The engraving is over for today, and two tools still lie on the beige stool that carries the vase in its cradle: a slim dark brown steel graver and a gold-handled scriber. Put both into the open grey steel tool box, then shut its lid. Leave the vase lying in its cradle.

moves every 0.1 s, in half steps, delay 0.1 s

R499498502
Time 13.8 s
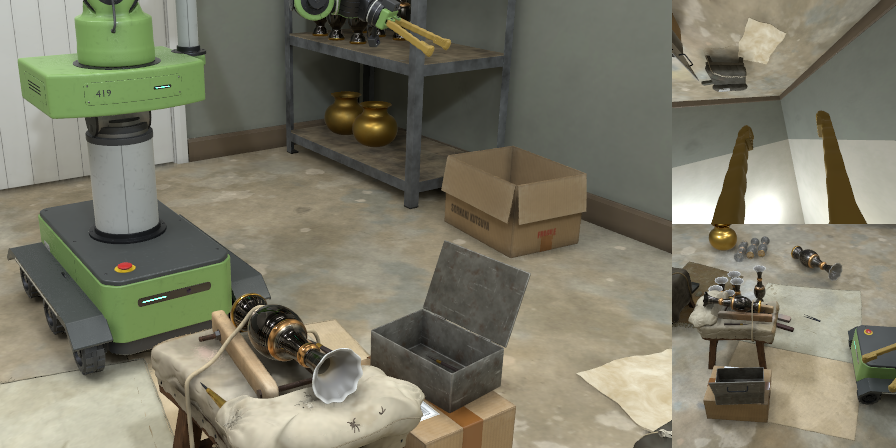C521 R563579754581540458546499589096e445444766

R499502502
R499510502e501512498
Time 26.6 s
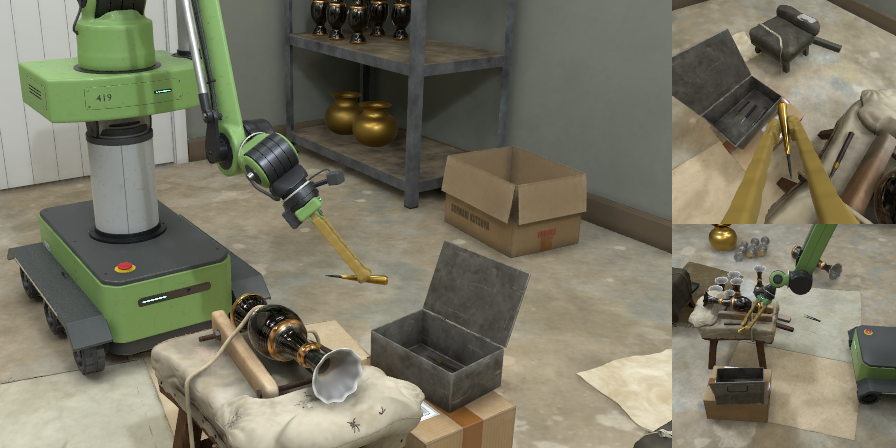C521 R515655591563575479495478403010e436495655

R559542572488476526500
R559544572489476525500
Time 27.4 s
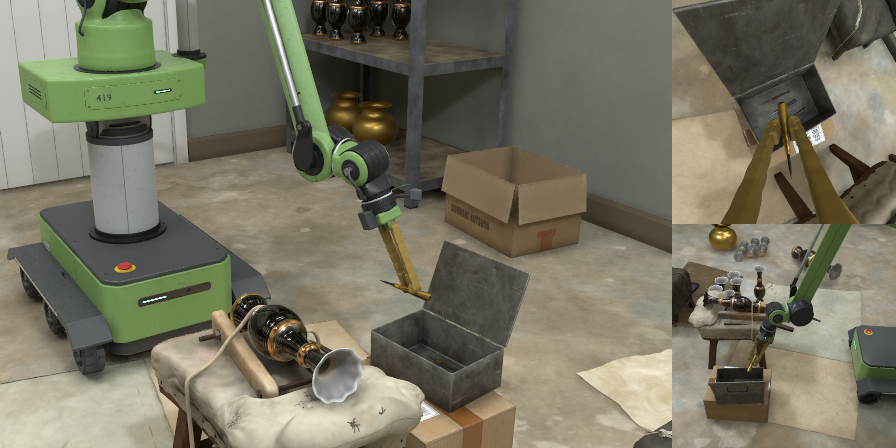C521 R540677623535592482543467416010e462506675

R513582519487478524500
R505576510491484519500
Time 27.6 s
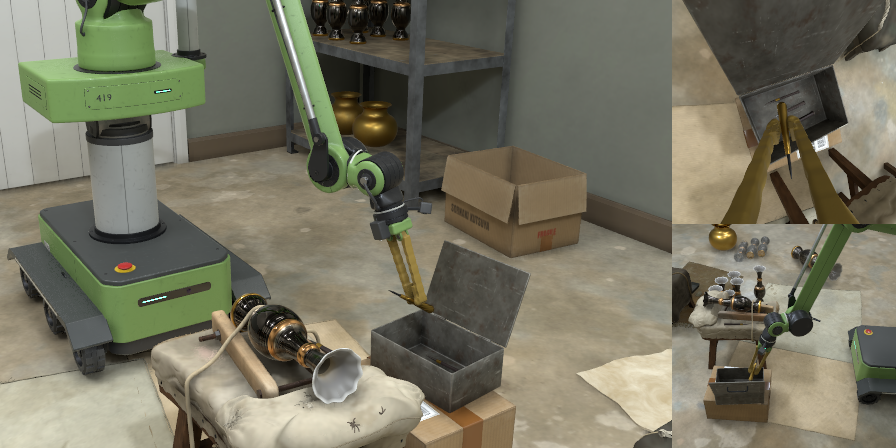C521 R542686626529594480553467422010e467513678

R502564504495488512500
R499550502
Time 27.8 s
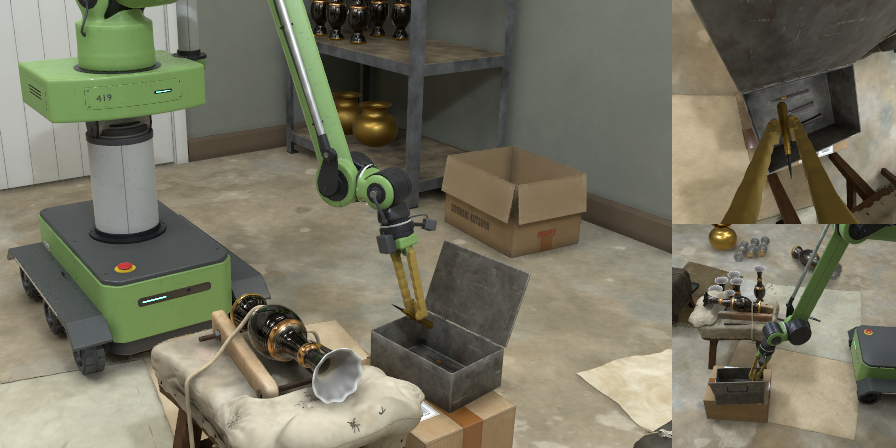C521 R543694627524595478559468426010e470521679

R499538502
R499518502
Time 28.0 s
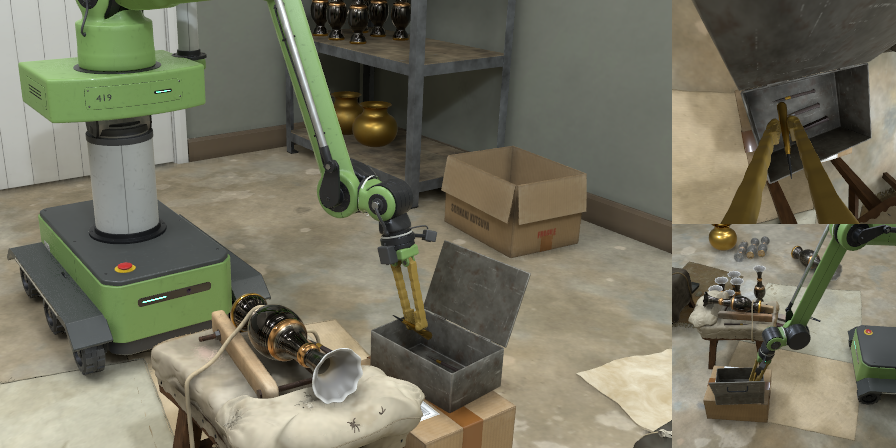C521 R543700627523595479561469427010e471527679

R499504502500500500514
hold
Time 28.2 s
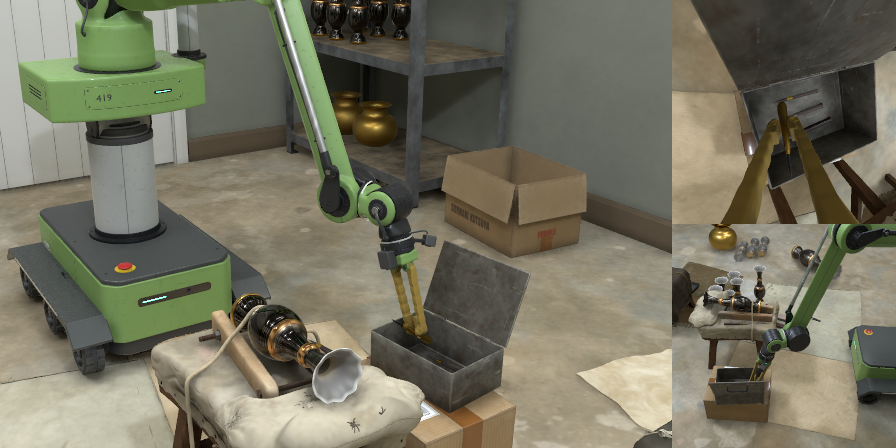C521 R543701627523595479561469427010e472530678

hold
hold
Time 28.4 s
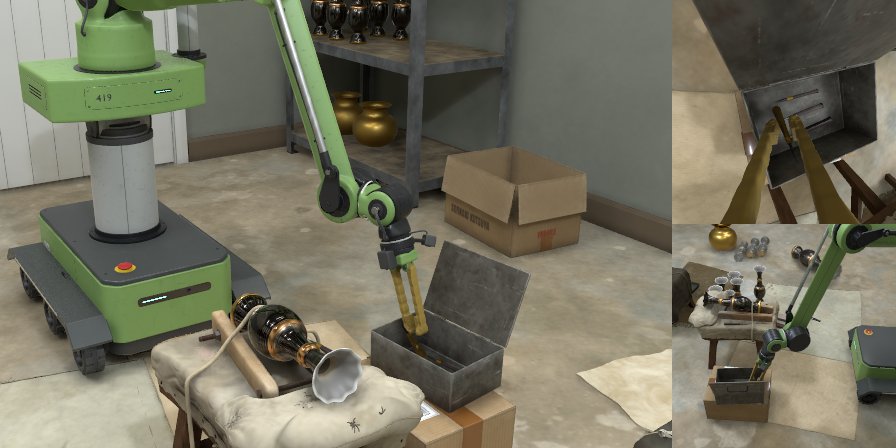C521 R543701627523595479561469427019e472530678

hold
hold
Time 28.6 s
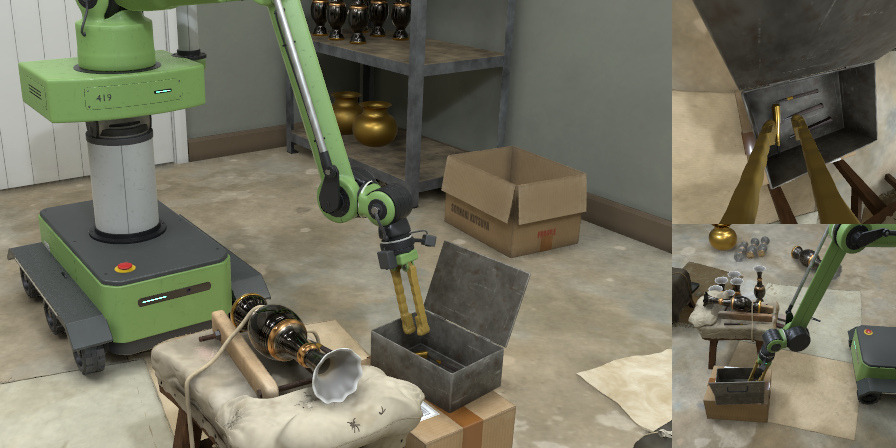C521 R543701627523595479561469427024e472530678

hold
hold
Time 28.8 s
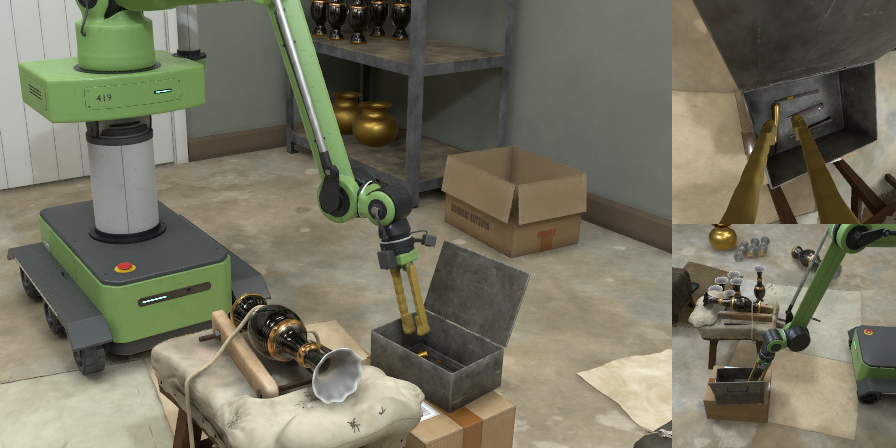C521 R543701627523595479561469427024e472530678

hold
R501478498
R500452497
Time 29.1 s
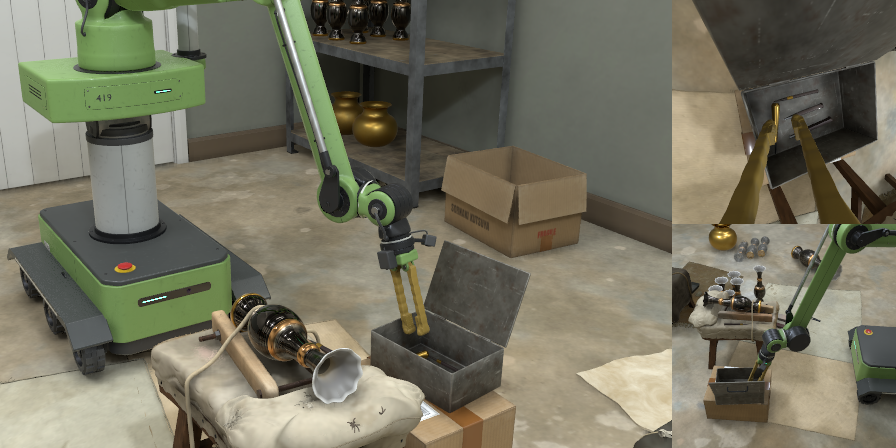C521 R543701627523595479561469427024e472530678

R495424493501504498500
R491408486502510494500
